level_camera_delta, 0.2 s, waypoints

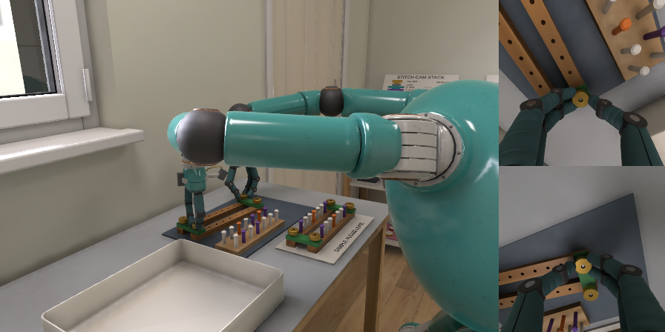R -29 393 1119, 0 100 1, 80 -1 60, 16, tips 0 -17 145, 12 15 147, -12 17 147. L -140 395 909, 0 100 -1, 33 -1 -94, 16, tips 0 17 144, 12 -16 146, -12 -15 146. Base. Camera 445, -1 27 96, 100 2 0

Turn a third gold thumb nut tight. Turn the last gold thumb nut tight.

R500500499500486500508t500495500i500505500m500505500 L500498500500486500508t500505501i500496500m500495500 B500500500
